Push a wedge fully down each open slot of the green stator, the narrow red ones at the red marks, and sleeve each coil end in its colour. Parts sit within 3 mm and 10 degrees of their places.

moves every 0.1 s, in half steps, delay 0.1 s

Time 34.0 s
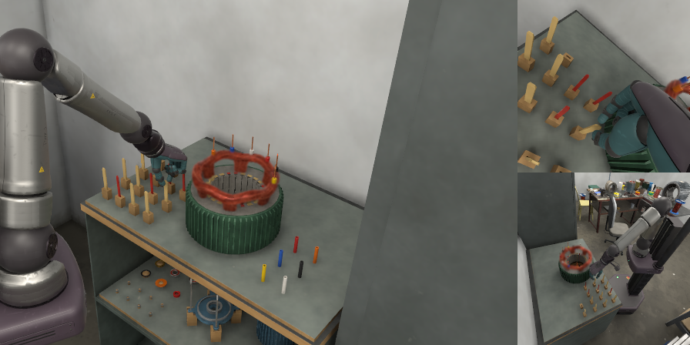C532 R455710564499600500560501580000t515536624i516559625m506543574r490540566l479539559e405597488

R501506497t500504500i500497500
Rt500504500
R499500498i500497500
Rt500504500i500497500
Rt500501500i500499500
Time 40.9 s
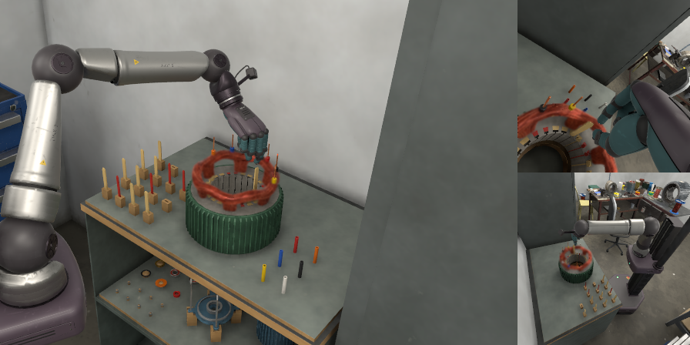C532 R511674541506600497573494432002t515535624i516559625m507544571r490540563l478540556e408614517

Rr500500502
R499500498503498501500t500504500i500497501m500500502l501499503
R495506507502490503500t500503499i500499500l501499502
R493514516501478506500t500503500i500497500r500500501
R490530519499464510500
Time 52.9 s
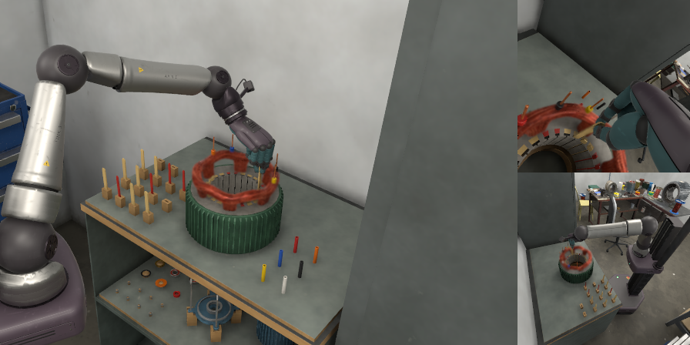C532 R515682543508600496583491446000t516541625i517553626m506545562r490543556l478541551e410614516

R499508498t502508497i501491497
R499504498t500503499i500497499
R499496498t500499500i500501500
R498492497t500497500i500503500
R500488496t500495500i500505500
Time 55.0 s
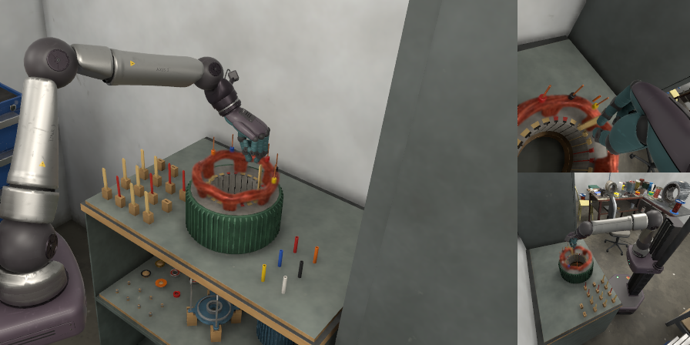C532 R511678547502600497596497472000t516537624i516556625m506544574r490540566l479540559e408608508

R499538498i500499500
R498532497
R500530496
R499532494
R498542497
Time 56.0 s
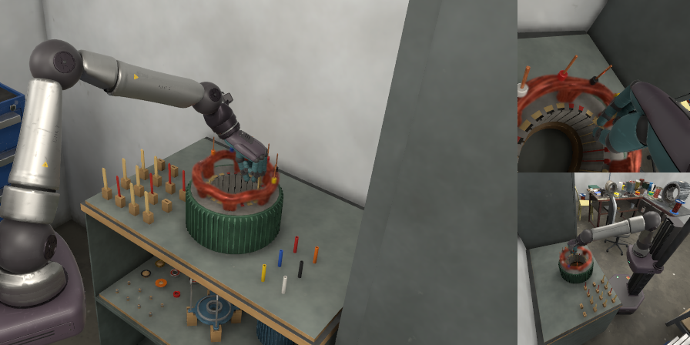C532 R511694547502600496598498481000t516538624i516556625m507543573r490540566l478539559e410611512

R497580495
R495576496
R495566496
R495556499
R495540499m500500502
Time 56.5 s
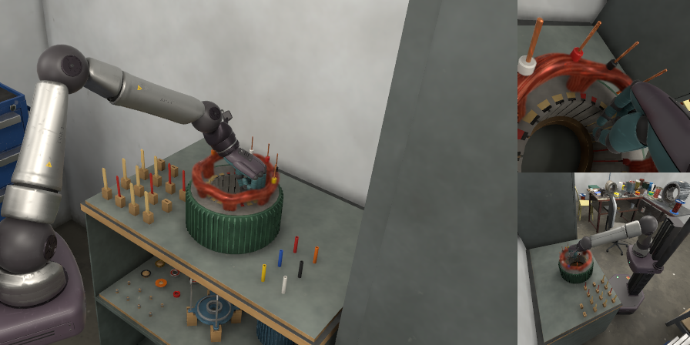C532 R511705547502600496598498481000t515538624i516556625m506543573r490540566l478539559e412614516

Rm500500502
Ri500502501
Ri500503501
Rm500500503
R496524498
R498512497i499503501
R498494497
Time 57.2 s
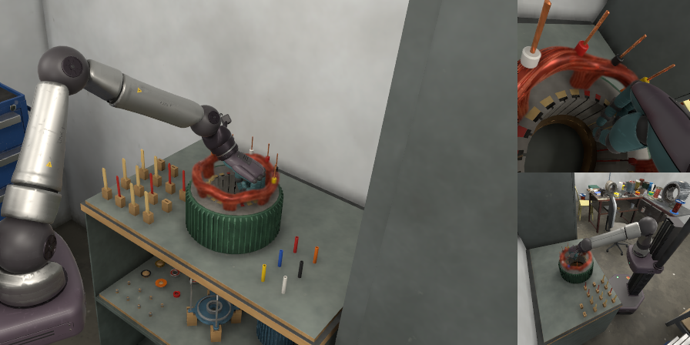C532 R510707547502600496598497481000t515538624i516556626m506544574r490540566l478539559e411615517

R496470500501500506500i499502500
R492442502502496503500
R487402505502484503500i500499500m500500499
R480376509503470501500i500499500m500500498
R465364520503462501500
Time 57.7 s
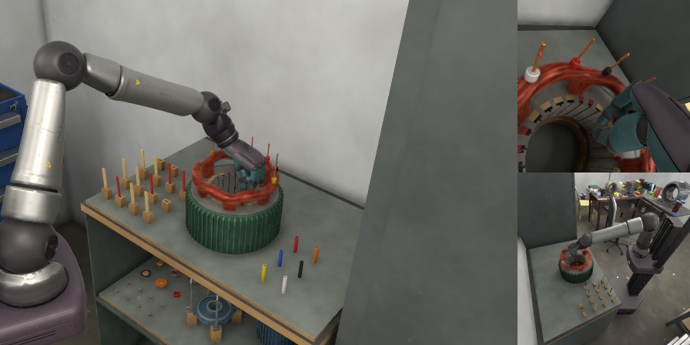C532 R509696549500600496599500486000t515538624i516558626m506544576r490540566l478539559e411611512

R446370534503458501500
R420392553501458502500
R402418566501456502500
R387454577501456502500
R380482583501456502500t500495500i500504500
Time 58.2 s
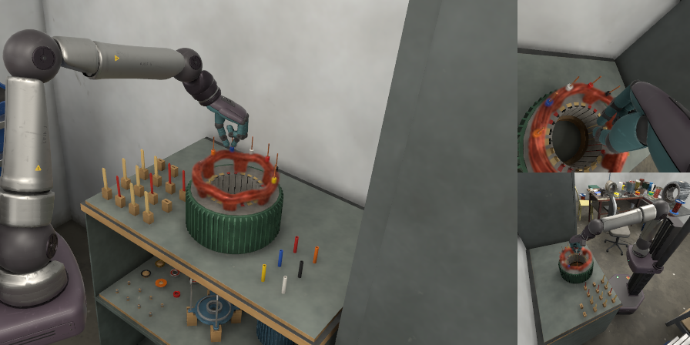C532 R491671561500600498598500522000t515538624i516556626m506544575r490540566l478539559e404599492

R376510585500458500500
R378528584503458501500
R380544581503458501500
R385556578503456501500
R389570576501456502500
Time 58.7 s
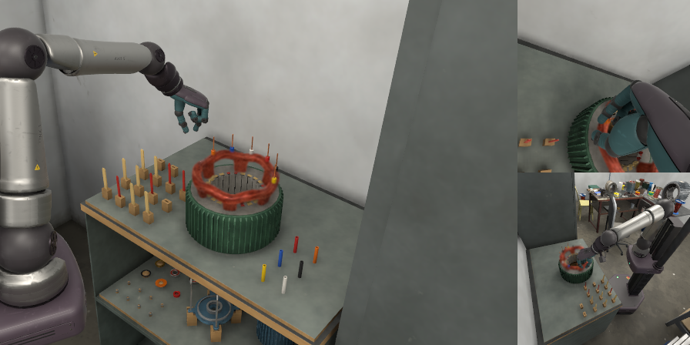C532 R467676578501600498587500549004t515533624i516560626m506544575r490540566l478539559e400598490

R396580572503456501500
R405594564503458501500
R416600555503460501500
R440594537501466502500
R466574522501474502500
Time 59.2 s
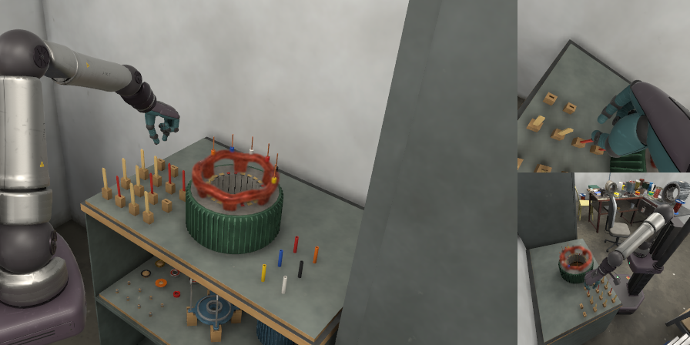C532 R445697594501600499565500576004t515533624i516560626m506544575r490540566l478539559e399603500

R486544508
R496520500503494501500
hold
hold
hold
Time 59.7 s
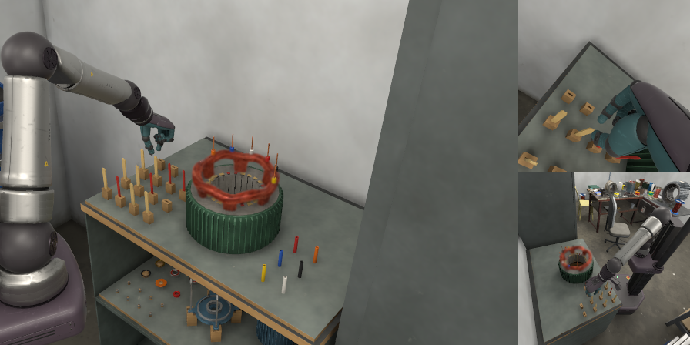C532 R443703595500600500560500580004t515533624i516560626m506544575r490540566l478539559e400604502

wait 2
R501510497
R502522496
R501534495
R500532496t499505500i500494500
R498526497
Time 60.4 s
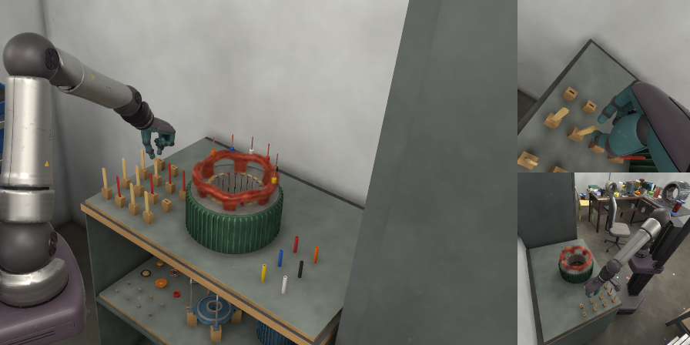C532 R444708595500600500560500580004t515533624i516560626m506544575r490540566l478539559e400605504

R499516498t500505500i501493500
R499508498t500505500i501494499
Rt500505500
Rt500502499
Rt501506498i501493498m500500498r500500499l501501499
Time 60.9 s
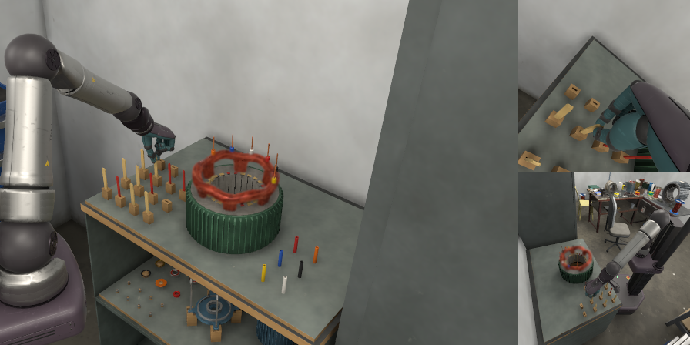C532 R443711595500600500560500580000t515538625i516553626m506544575r490540566l478539559e400606506

Rt502510496i502488496m500500497r500500497l501501497
Rt502512495i502487495m500500497
Rt501513495i502487495m500500497r500500497
R501496497m500500497r500500497l500500498
R501474497m500500497l500500498
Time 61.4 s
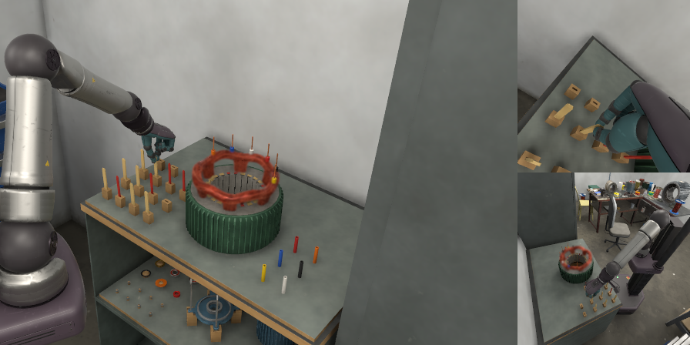C532 R443711595500600500560500580000t515539624i517551626m506544570r490540562l479540556e400606506

R501446497500502500500t501512496m500500497r500500497l500500498
R502408496500512500500m500500497r500500497l500501498
R507382492500524500500
R517362486500534500500t502513496m500500497r500501498l500501498
R530354476499540498500e472480456
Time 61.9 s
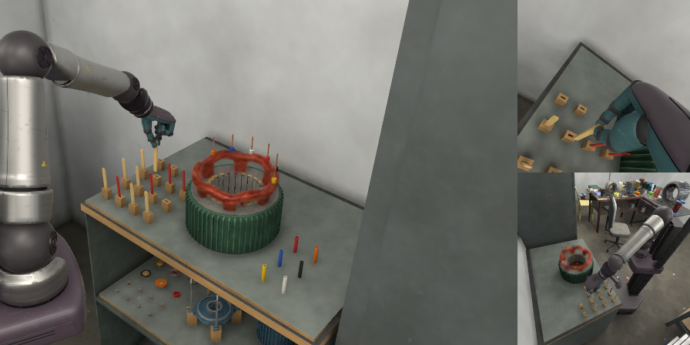C532 R445692594500600500569500573000t514539624i517551626m506544566r490540558l478541553e398602498

R549354465499544498500m500500497r500501498l500501498
R565362456501544497500
R582374446501544497500m500501498r500501499
R595388436501544497500
R606406427499544498500
